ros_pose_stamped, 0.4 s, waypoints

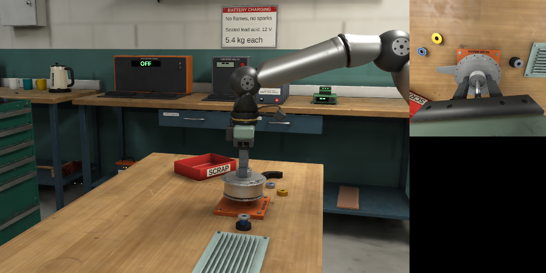R 600 72 100, 0 0 -100, -13 99 0, 39. Camera 418 1104 406, 26 -94 -21, -96 -27 0
pose: {position: {x: 0.6001, y: 0.0721, z: 0.1002}, orientation: {x: -0.063, y: 0.998, z: -0.001, w: 0.001}}
gripper: {position: 0.0394}

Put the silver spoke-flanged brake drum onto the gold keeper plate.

pose: {position: {x: 0.6001, y: 0.0721, z: 0.0982}, orientation: {x: -0.057, y: 0.998, z: 0.000, w: 0.002}}
gripper: {position: 0.0293}
